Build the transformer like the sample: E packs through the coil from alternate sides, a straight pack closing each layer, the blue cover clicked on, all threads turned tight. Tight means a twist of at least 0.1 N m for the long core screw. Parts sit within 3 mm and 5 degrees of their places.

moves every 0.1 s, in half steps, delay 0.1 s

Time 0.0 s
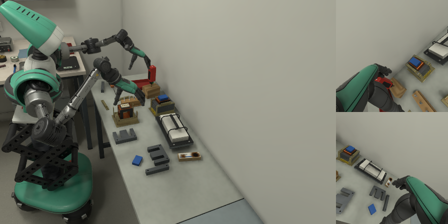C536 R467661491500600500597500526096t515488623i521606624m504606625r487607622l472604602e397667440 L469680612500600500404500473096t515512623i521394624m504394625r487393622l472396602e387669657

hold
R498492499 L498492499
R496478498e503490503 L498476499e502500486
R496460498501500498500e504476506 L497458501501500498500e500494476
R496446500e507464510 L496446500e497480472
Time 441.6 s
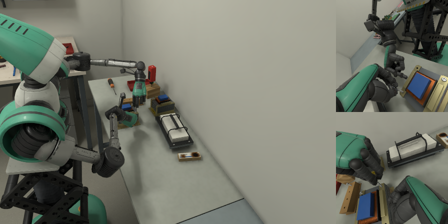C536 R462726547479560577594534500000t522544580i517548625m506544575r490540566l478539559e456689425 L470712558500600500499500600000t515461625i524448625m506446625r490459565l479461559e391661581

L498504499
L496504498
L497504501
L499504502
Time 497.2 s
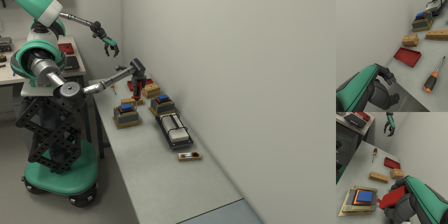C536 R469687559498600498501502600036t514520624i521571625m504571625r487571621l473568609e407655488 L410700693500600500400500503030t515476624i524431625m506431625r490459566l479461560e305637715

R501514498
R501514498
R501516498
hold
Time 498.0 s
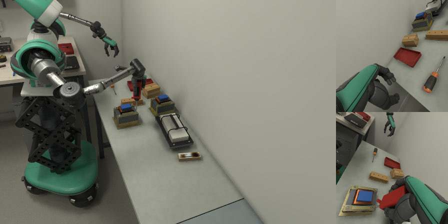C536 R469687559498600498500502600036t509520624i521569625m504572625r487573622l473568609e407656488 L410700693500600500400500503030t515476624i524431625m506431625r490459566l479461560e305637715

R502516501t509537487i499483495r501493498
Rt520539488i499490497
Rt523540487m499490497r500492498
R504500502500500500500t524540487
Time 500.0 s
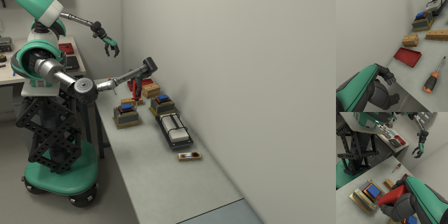C536 R469687558499600497441502580034t525522624i518573625m503570625r487567620l473568609e418657502 L411700693500600500400500503030t515476624i524431625m506431625r490459566l479461560e305637715

R496484500t499534487m501492497r501499501
R497494501t495534488i502477493r501498500
hold
Rt494534488i502476493m501492497r500497500
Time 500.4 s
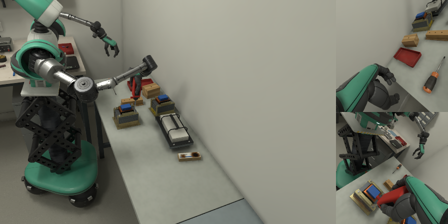C536 R469685558500600497441503580034t525523624i519573625m503570625r488566621l473568609e418656502 L410700693500600500400500503030t515476624i524431625m506431625r490459566l479461560e305637714

Rt494534488m501491497
Rt493534488
hold
R497498501t494535487i500477493m501490496r501494498
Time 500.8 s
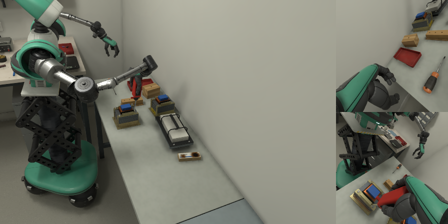C536 R469685558500600496441503580035t521521624i520573625m503571626r487568622l473568609e418656502 L410700693500600500400500503030t515476624i524431625m506431625r490459566l479461560e305637714

R497498501
hold
hold
R498486499t495535487i501478494r500494498
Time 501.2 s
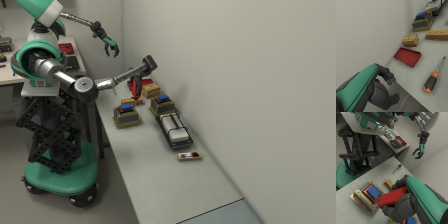C536 R469685558500600496441503580035t519521624i520572625m504571625r488568622l473568609e418656502 L411700693500600500400500503030t515476624i524431625m506431625r490459566l479461560e305637715

R497470497500502500500
R492452488501510498500e491480481
R481444474501522498500e477480459
R469468453500540496500i499480494r501493498e450490426
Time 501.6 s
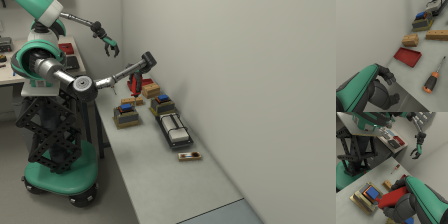C536 R467677555500600497447503585036t516520624i521571625m504571626r487570622l473568609e416653498 L411700693500600500400500503030t515476624i524431625m506431625r490459566l479461560e305637715

R459502435498552495500e418492401
R453520426498558495500
R453520430500558496500
R461516445500548496500
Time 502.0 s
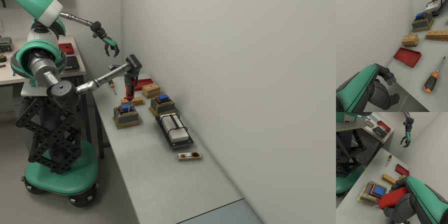C536 R458679541503600495486506599036t516520624i520571625m504571626r488570621l473568609e396649477 L411700693500600500400500503030t515476624i524431625m506431625r490459566l479461560e305637715

R474510462499534497500
R487504481501518498500
R496500494
hold
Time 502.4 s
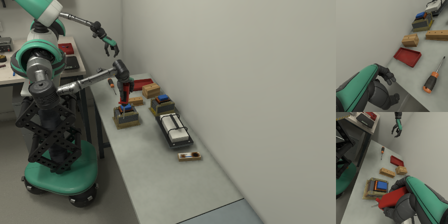C536 R454681536504600495502505600036t515520624i520571625m504571626r488570621l473568609e386645471 L410700693500600500400500503030t515476624i524431625m506431625r490459566l479461560e305637715

hold
hold
hold
R494496508
R487496518
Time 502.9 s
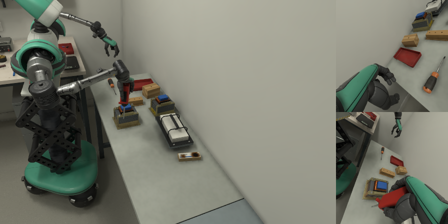C536 R455681536503600495502505600036t515520624i520571625m504571626r488570621l473568609e386645471 L410700693500600500400500503030t515476624i524431625m506431625r490459566l479461560e305637715

R480496530501498498500
R474496537503496497500
R473496540
R473496540503498497500
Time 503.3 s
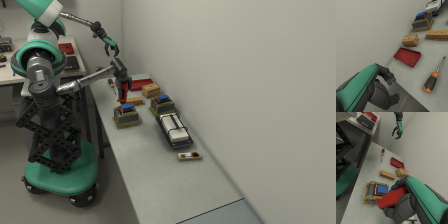C536 R450681542505600496500504600036t515520624i520571625m504571626r488570621l473568609e386645471 L411700693500600500400500503030t515476624i524431625m506431625r490459566l479461560e305637715

R478496534
R485496524t498536487i500481495
R492496514
hold
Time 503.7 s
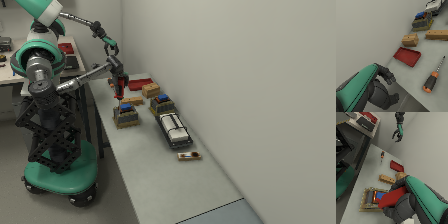C536 R446680549506600497499503600036t515520624i521571625m504571626r488571622l473568609e386645471 L410700693500600500400500503030t515476624i524431625m506431625r490459566l479461560e305637715

R498498499
hold
R498500499
R498510499
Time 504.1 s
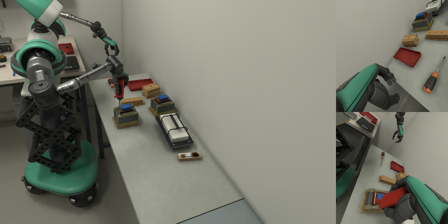C536 R446680549506600497500503600036t515520624i521571625m504571626r488571622l473568609e386645471 L411700693500600500400500503030t515476624i524431625m506431625r490459566l479461560e305637715

R499520497502498501500
R501520498
R502514501500500500500
R501506503
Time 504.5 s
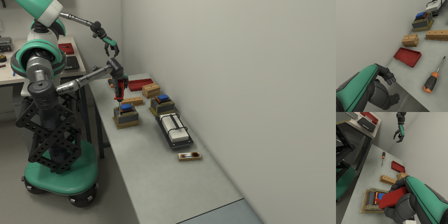C536 R446684549505600498499502600036t514520624i521571625m504571626r488571622l473568609e385645471 L411700693500600500400500503030t515476624i524431625m506431625r490459566l479461560e305637715

hold
hold
hold
R500500500
R500506500
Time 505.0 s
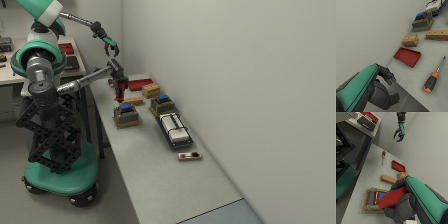C536 R446685549505600498499502600036t514520624i521571625m504571626r488571622l473568609e386645471 L410700693500600500400500503030t515476624i524431625m506431625r490459566l479461560e305637715

R498512499
R498514499
hold
hold
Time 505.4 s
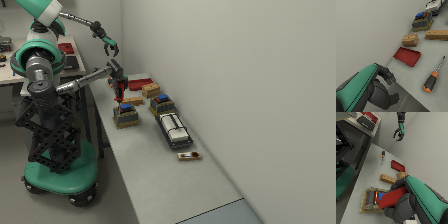C536 R446686549506600498499502600036t514520624i521571625m504571625r488571621l473568609e385645471 L410700693500600500400500503030t515476624i524431625m506431625r490459566l479461560e305637715

R501514498t501536488i500482495r500492497
hold
hold
R501512498
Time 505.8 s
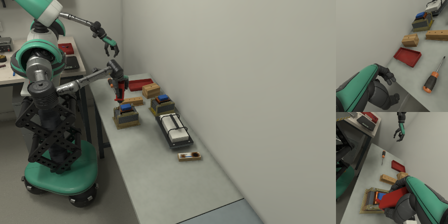C536 R446686549506600498499502600036t513520624i521570625m504571625r488571621l473568609e385645471 L410700693500600500400500503030t515476624i524431625m506431625r490459566l479461560e305637715

Rt502536488m501490497r501493498
hold
hold
R501512498500502500500
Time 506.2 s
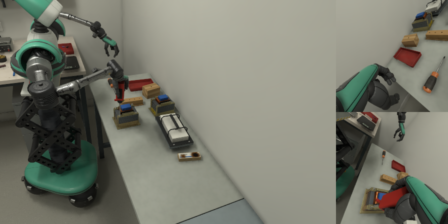C536 R446686549506600498499502600036t513520624i521570625m505571625r488572621l473568609e385645471 L410700693500600500400500503030t515476624i524431625m506431625r490459566l479461560e305637715

Rt503536488r500493498
hold
R498512499499500502500
hold
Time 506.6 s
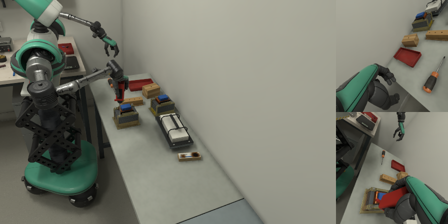C536 R446686549506600498500502600036t514520624i521570625m505571625r488572621l473568609e385645471 L410700693500600500400500503030t515476624i524431625m506431625r490459566l479461560e305637715

R501512498
Rt504536488
R501512498
hold
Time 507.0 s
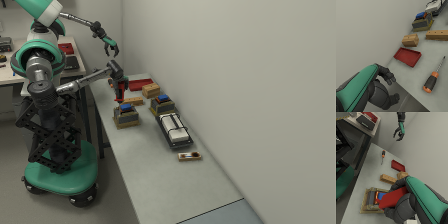C536 R446687549506600498500502600036t514520624i521570625m505571625r488572620l473568609e385645471 L410700693500600500400500503030t515476624i524431625m506431625r490459566l479461560e305637715

hold
R501514498
hold
hold
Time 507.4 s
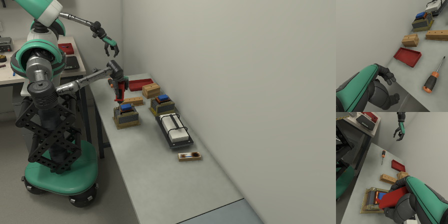C536 R446687549506600498500502600036t515520624i521570625m505571625r488572620l473568609e385645471 L410700693500600500400500503030t515476624i524431625m506431625r490459566l479461560e305637715

hold
hold
hold
hold
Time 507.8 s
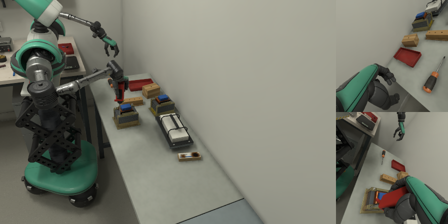C536 R446687549506600498500502600036t515520624i521571625m505571625r488572620l473568609e385645471 L410700693500600500400500503030t515476624i524431625m506431625r490459566l479461560e305637715

hold
R500512500500502500500
hold
R499512497t504536488
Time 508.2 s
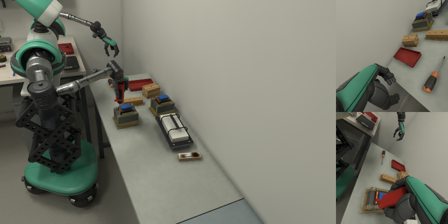C536 R446687549506600498501502600036t512520624i522570625m505571625r488573620l473568609e385645471 L410700693500600500400500503030t515476624i524431625m506431625r490459566l479461560e305637715

Rt508537488i499484496
R500512500t516540487i498490497m499490497r500492498
Rt522541487i498493498
R502498501500500500500t523541486
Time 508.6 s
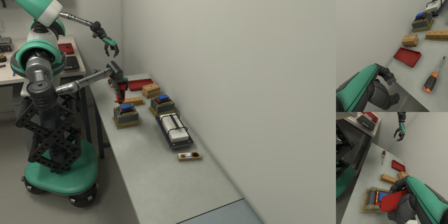C536 R446687549506600498499502600035t503517623i522565624m506571625r488574620l473568609e385645471 L410700693500600500400500503030t515476624i524431625m506431625r490459566l479461560e305637715

Rt524542486m498491497
hold
Rt524541486i499491498m498490497r500492498
Rt525541486i499490498
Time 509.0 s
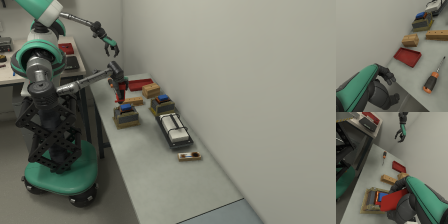C536 R446687549506600499497502600036t505518623i522566624m505572625r487574621l473568609e385645471 L410700693500600500400500503030t515476624i524431625m506431625r490459566l479461560e305637715

hold
R500498500500494500500
R499496493498476499500
R498494490498464499500
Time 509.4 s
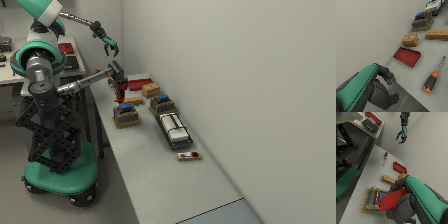C536 R446687548506600499486502599036t510519624i522568625m505572625r487573620l473568609e387647472 L410700693500600500400500503030t515476624i524431625m506431625r490459566l479461560e305637715

R498494490500460500500t520540485i498486495m499488496
R500494491500460500500t517538485i498482494
R501492494498462499500
R500492496499466497500t509535487i499478494r501494499
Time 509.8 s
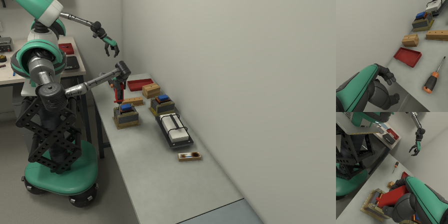C536 R446687547505600501455502590035t523522624i521573626m504572625r487569620l473568609e394651476 L411700693500600500400500503030t515476624i524431625m506431625r490459566l479461560e305637715

R498492499499470497500t505534488
R497490501498476499500t501533488i499477494r501496499
R499490502498484499500t498533488
R499492502498490499500t495533488m500492497r500497500
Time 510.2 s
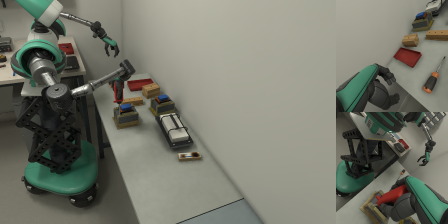C536 R446686547506600502439502580033t528523624i519573626m503569625r488566619l473568609e398653479 L411700693500600500400500503030t515476624i524431625m506431625r490459566l479461560e305637715

R499492502t493533488i501476493r500498500
R499492502
Rt492533488m501491497r500496499
hold
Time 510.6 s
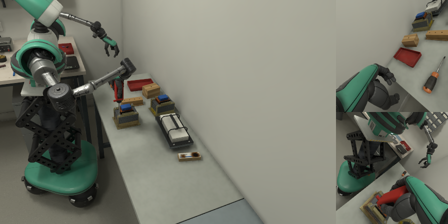C536 R446685547506600501438503578034t525522624i519573626m503570625r487566620l473568609e399653480 L411700693500600500400500503030t515476624i524431625m506431625r490459566l479461560e305637715

Rt492533488r501496499
hold
R499490502t492534488i501477494
R499478502
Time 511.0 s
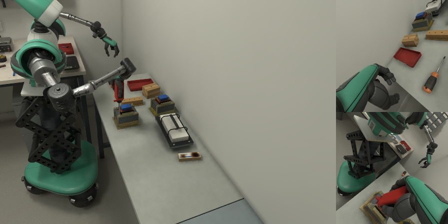C536 R446684547506600501438503578035t520521624i520572625m503571625r488568620l473568609e399653480 L411700693500600500400500503030t515476624i524431625m506431625r490459566l479461560e305637715

R495458515500510500500
R490440537500524500500t495535487i500479494r501494498
R481446560500540500500
R478474578498554499500
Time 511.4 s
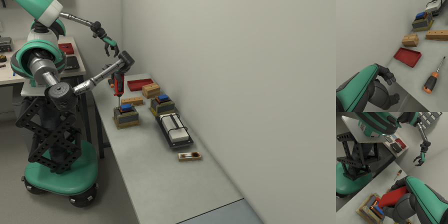C536 R444675554506600500452503588036t517520625i520571625m503571625r488570620l473568609e400652480 L411700693500600500400500503030t515476624i524431625m506431625r490459566l479461560e305637715

R476498586499560497500e497492497
R475512588501560498500t497536487i500481494r500494498e502494501
R479522574501552498500
R484534554501538498500
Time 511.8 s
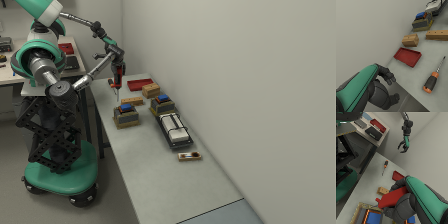C536 R440677572506600496492504600036t515520624i521571625m503571625r487571620l473568609e401651481 L410700693500600500400500503030t515476624i524431625m506431625r490459566l479461560e305637715

R490528531501524498500
R496514514
R499502502
hold
